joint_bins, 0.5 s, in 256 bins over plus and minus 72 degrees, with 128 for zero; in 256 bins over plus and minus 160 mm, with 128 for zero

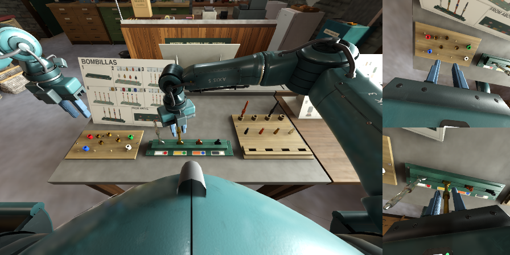R joints 96 7 -101 92 -84 79 -121, 406 48 113, 0 0 -100, 42 -91 0, 28. L joints 107 73 -101 105 -84 95 -148, 421 377 190, 0 1 -100, 0 -100 -1, 30. Torso joints 368. Base. Head 0 50. Camera 106 0 491, 64 0 -77, 0 -100 0

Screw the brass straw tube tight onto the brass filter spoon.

126 128 130 128 126 130 88 25 128 128 128 128 128 128 128 69 128 128 128 128 128 128
